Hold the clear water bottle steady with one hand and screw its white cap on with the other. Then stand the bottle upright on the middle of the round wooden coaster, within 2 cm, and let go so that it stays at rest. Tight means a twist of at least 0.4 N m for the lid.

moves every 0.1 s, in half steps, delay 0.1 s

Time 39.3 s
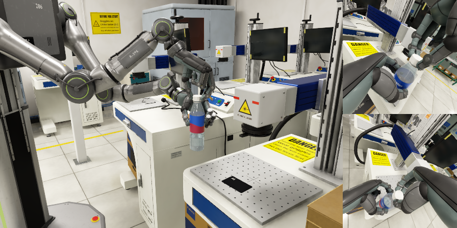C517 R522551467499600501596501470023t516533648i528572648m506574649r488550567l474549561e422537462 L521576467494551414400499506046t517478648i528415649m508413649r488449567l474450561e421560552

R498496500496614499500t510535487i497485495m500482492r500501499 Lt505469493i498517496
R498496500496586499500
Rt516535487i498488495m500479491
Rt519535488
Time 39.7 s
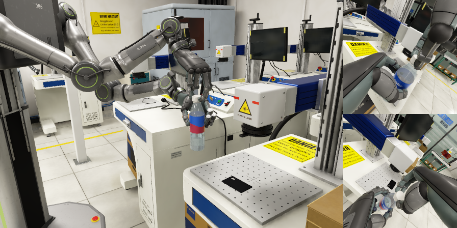C517 R522551467500600501561501421021t507534647i528569648m507576649r488551567l474550560e426529471 L521576467494552415400499507046t516478648i529416649m508413649r488449567l474450561e421560552

Rt521535488i498489496
Rt522535487 L496498499500496500500
hold
R496496499t523536486m498478490
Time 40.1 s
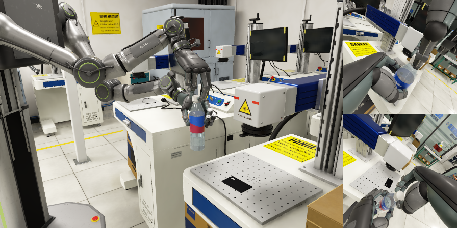C517 R522551467500600500554500416021t507534647i529568648m508576649r488551566l474550560e427527472 L521576467493552415400499507046t516478648i529416649m508413649r488449567l474450561e422560552

Lt507469493
R496496499500508500500t523536486i496488495
R496496499500532500500
R494496499500560500500t524536486
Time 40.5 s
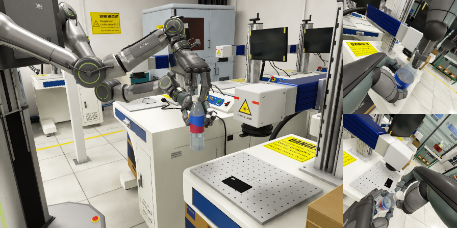C517 R522551467500600500554500416021t509534647i529569648m508576649r488551566l474550560e427527472 L521576467494552415400498506046t516478648i529415649m508413649r488449567l474450561e421560552

R494496499500562500500
R495496497500544500500 Lt509470493i497517495m499517494
hold
Rt493523490i499492497m499482493 Lt510467492i497513496m499515495
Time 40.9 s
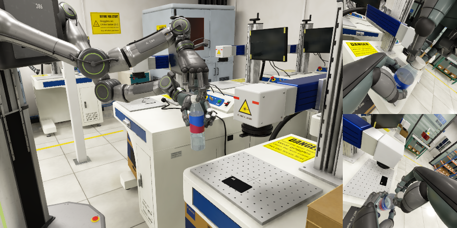C517 R522551467500600500532500405017t521536647i527567647m507576649r488551566l474550560e431519473 L521576467494552415400498507045t515478648i529417649m508413649r488449567l474450561e421560552

R494496501t490513495i499489496m500494499
hold
Rt492513494i499485495m500497500
R496492501
